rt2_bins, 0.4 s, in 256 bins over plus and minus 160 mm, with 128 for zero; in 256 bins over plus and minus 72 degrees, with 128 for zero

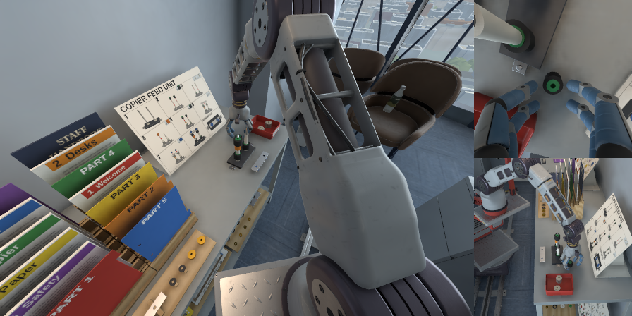R 960 61 36, 1 0 -100, 26 97 1, 45, tips 18 -31 146, 18 30 147, -18 30 146, -18 -30 146. Head -9 47. Camera 307 177 574, 67 -11 -73, -16 -99 0

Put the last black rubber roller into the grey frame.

0 128 128 120 128 128 128 197 128 133 128 128 124 128 128 123 128 128 133 128 128 128
